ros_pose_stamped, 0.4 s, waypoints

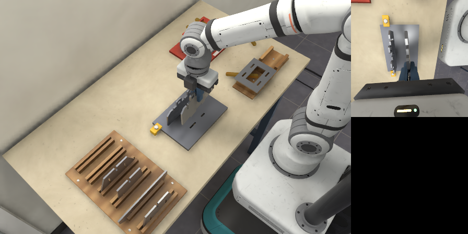R 384 112 152, -8 -1 -100, -99 -6 8, 5. Camera 71 586 928, 35 -41 -85, -76 -64 0
pose: {position: {x: 0.3843, y: 0.1121, z: 0.1515}, orientation: {x: 0.728, y: -0.684, z: -0.025, w: 0.030}}
gripper: {position: 0.0049}

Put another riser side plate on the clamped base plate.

pose: {position: {x: 0.3806, y: 0.1049, z: 0.0950}, orientation: {x: 0.703, y: -0.710, z: -0.027, w: 0.033}}
gripper: {position: 0.0000}
